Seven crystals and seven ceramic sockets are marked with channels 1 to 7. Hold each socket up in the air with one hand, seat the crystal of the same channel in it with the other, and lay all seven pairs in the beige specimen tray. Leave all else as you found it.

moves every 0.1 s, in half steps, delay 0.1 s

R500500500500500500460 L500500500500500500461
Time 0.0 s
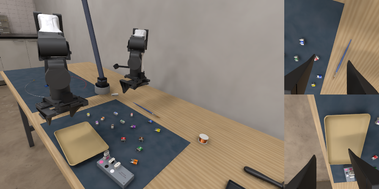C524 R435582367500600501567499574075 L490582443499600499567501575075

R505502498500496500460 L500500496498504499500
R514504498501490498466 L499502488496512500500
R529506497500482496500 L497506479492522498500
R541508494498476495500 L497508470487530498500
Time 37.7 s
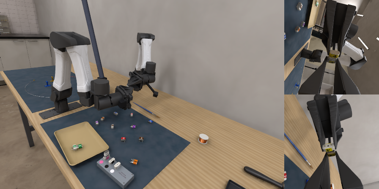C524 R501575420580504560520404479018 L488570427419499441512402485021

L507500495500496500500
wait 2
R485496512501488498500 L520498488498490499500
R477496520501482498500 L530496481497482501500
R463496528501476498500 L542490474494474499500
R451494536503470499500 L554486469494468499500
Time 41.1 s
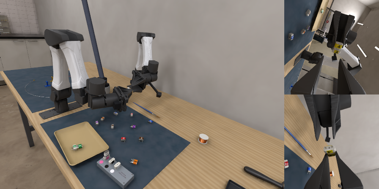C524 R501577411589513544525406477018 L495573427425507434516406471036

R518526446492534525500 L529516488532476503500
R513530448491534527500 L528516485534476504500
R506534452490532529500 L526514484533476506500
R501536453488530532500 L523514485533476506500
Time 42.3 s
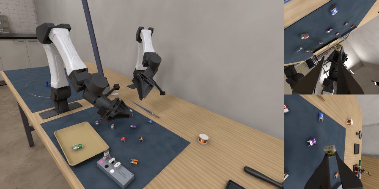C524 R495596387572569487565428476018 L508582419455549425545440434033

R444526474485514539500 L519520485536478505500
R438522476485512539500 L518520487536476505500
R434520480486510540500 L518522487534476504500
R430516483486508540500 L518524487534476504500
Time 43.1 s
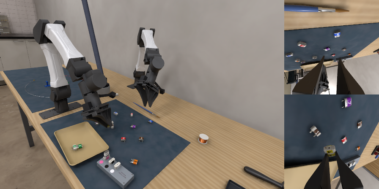C524 R470603380526590466591465476018 L515590413470576442567473431033

R415492495487500543500 L519524485536476505500
R416490498489500544500 L518524487534478504500
R415486500490498542500 L518526487534478504500
R419484501490498542500 L514528489531478505500
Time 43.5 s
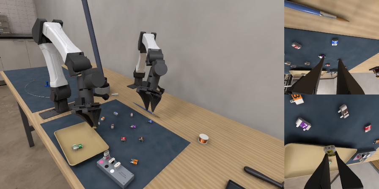C524 R457601379503591460596486477018 L518593411475585454576488436033

R431484503493496537500 L511526492527482505500
R445486503494498530500 L509520496521486502500
R460492504495498522500 L505516498515490501500
R474498503497498514500 L504516500
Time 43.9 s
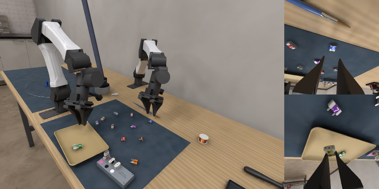C524 R444599380484588456598507479018 L519597409477591465583499444033

R487500500 L502512501504496500500
L502506501
hold
R496500500
R496502500 L502504501
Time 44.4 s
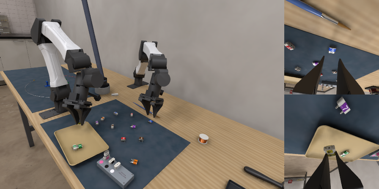C524 R443599380481587455597510479018 L519599408478592467583500445033

R497516501498498504500 L505518503504500500500
R497528501 L507532504509500500500
R496538500 L504542502510502498500
R496538498499500502500 L500542500507502499500
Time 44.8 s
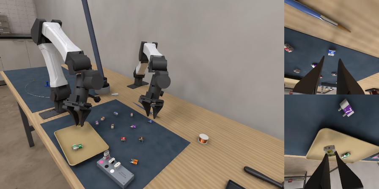C524 R442602381480587455597512480018 L520602408477593470583502445033

R497528496 L502532501
R497518496 L501520498
hold
hold
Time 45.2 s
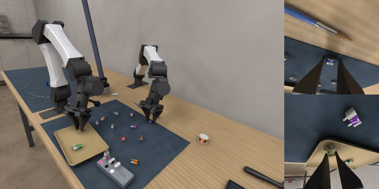C524 R441607380480587455597512480018 L520607409477593472583503444033

R499504497499500502512 L503506499500500500467
hold
hold
hold
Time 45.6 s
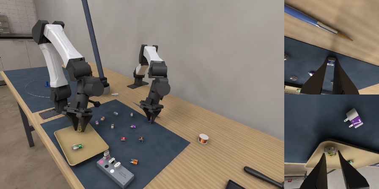C524 R441607380479587455597513480030 L520607409477593472583504445018

R502490501500502500500
R505468507502504496500
R519452521509510496500
R536452539518516491500
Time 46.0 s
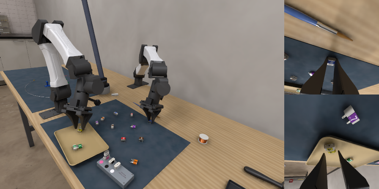C524 R443603382480588457597512478030 L520607409477593472583504445018

R548460556524522488500
R553470567529526488500
R554478570530526486506
R555486568530528486500
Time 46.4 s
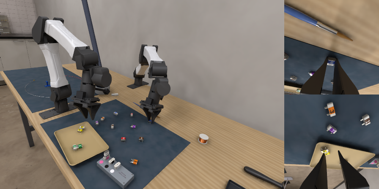C524 R452596393482595476593509466031 L520607409477593472583504445018

R554492566530528486500
R555500568531528487500
R555506568531528487500
R558512567530528486500
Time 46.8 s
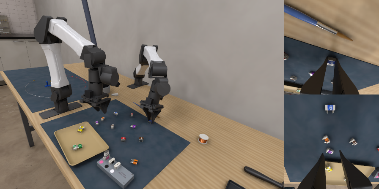C524 R462596406488599498587509451036 L520607409477593472583504445018

R556516562528526485500
R548520556524522488500
R536520543518516491500
R524522528512510495500
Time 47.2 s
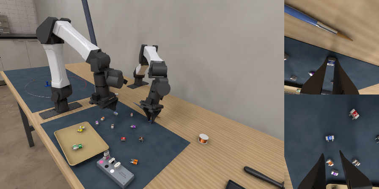C524 R471599416497599514580511441036 L520607409477593472583504445018

R514518516506506496500
hold
hold
hold
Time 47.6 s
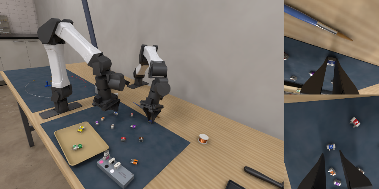C524 R472601418498599517579512440036 L520607409477593472583504445018

R507516504
R510530507503502499500
R511538510
R508538511
R507530508500502500500
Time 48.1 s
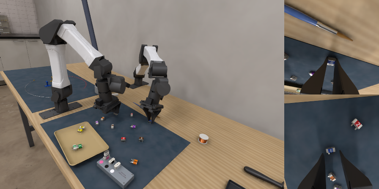C524 R473606419498598518579512439036 L520607409477593472583504445018

R506520505
hold
R502506501500502500464
hold
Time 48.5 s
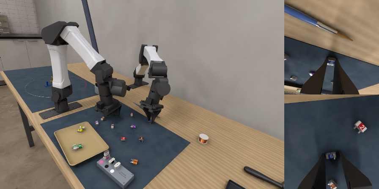C524 R474609420498598518578512439036 L520607409477593472583504445018

hold
R499504502
R499502502500500500500 L502504496
R502484501500498496500 L502494496497496501500
R505466498499494488500 L503484495495488506500
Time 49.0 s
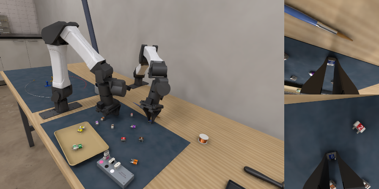C524 R474609419499598517578511439021 L520607409477593472583504445018

R513452493499488479500 L501480494491480513500
R520450492497484470500 L501480494487474518500
R521456490497482465500 L499486493485470521500
R521462490497482461500 L499490493485468526500
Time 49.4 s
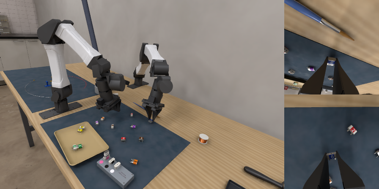C524 R477601418512598516583499444021 L520604408474589463589508456018

R521468490497480461500 L497490492486470529500
R523470489497480461500 L496490494485470530500
R523474489497480461500 L496490496486472531500
R522476488496480460500 L493488496486472531500
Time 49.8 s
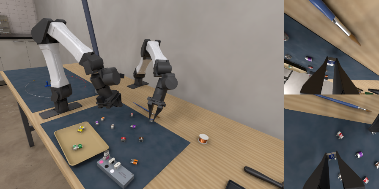C524 R481595416534592517586476455021 L520603407467580450594521473018

R523478489497478458500 L493486496487474534500
R525480490497478458500 L492484498487476534500
R524480492496480460500 L489482499488478537500
R525480495496480460500 L487480503488478537500
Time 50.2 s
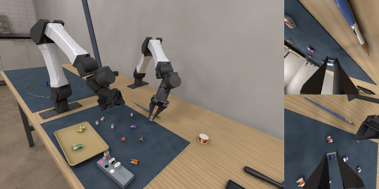C524 R486592414555581521582453467021 L519601407461568438591540487018

R524480497496480460500 L486478506489480539500
R524482497497480458500 L485476508489482539500
R524482497497480461500 L483472512491486540500
R524482497496480460500 L481470515491488540500
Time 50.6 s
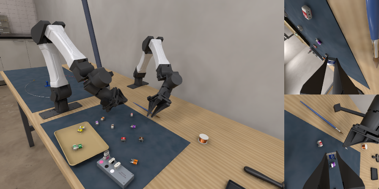C524 R490589413569568526572435476021 L517598407455555430581558494018

R524484497496480460500 L478468520492490543500
R521486497496480460500 L476468526494492544500
R521486499496480460500 L474464529494494542500
R520486501496480460500 L470462532494498542500
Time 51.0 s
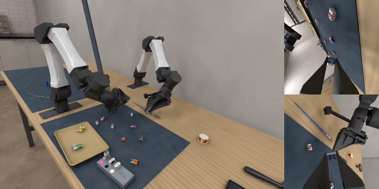C524 R494586412580549534556419486021 L513593411448539424563577497018

R521488502497480461500 L468462537496500543500
R521490502497480462500 L464462540498504544500
R519490503496482464500 L461462545500506545500
R515490505497484467500 L457462550501510543500
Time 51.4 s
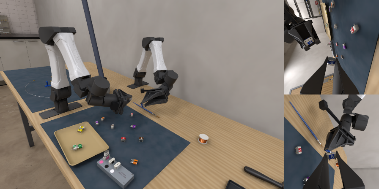C524 R499583413585528545533406495021 L506586418440520423536593496018

R516492508497484470500 L451462552504512540500
R516494508499486470500 L451464549504514536500
R513496513499488475500 L454474537505514530500
R510496516498490481500 L461482525504512522500
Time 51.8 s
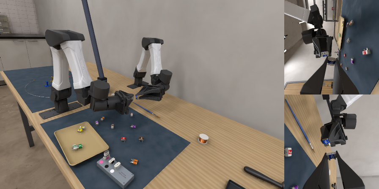C524 R502582414584512552515401498021 L498580427431505428511599497018

R506498519497494487500 L471492508504508515500
R505500516499496493500 L483498498503506508500
R503502513 L491502495
hold
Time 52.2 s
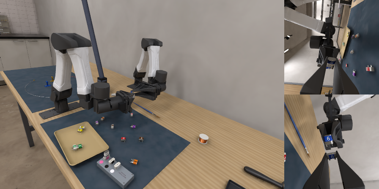C524 R503582416583507555508400500021 L493578428428501431502600498018

hold
hold
L500500496502502505500
L503498490504500506500
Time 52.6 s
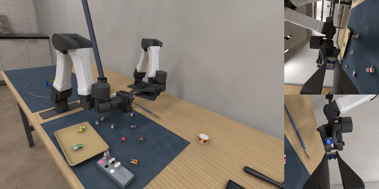C524 R503582417583506556508400499021 L493578428428500431502600499018

R496500503500498500500 L507498486504498506500
R495500506500496500500 L510498485501496503500
hold
L504500493500496500500
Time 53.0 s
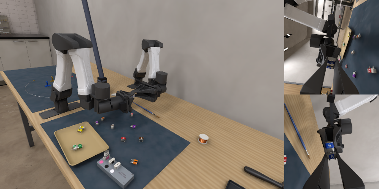C524 R503582418582506556508400500021 L494578426428499431499600500018

hold
R496500504
hold
R496500503 L502498492
L500496491
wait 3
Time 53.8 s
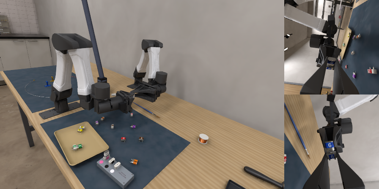C524 R503582417583506556508400500021 L494578426428500431499600500018

R491502513502490501500 L511494483497490501500
R483502520505486503500 L517492475496484500500
R476504530507478504500 L525488463494478499500
R467502539507472504500 L535486453494470499500
R462498544504468500500 L538494447497466501500
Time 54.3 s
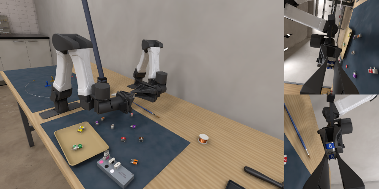C524 R503583418582506557509400498021 L495578425429499430499600500018

R456494547505464498500 L542500443499462502500
R446498553506460501500 L550490436496456504500
R439500559510456503500 L559480427491450504500
R435498561511452501500 L562482426494446499500
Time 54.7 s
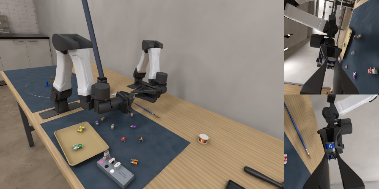C524 R502583418582507557509400499021 L495578424429499430497600501018

R439494559 L560488430496448491500
R458496539506466501500 L541494449496462494500
R477498520504480500500 L522496471498478499500
R493498501500494500500 L505498491497494501500
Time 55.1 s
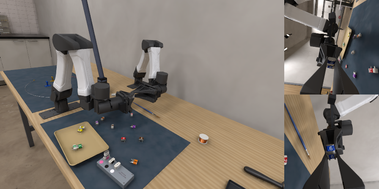C524 R502583418582506557508400499021 L495578424428500430499600501018

R505498485498506499500 L493500510499506502500
R508498484498508499500 L489500512500508500500
R508500488
R507500490498506499500 L495502509
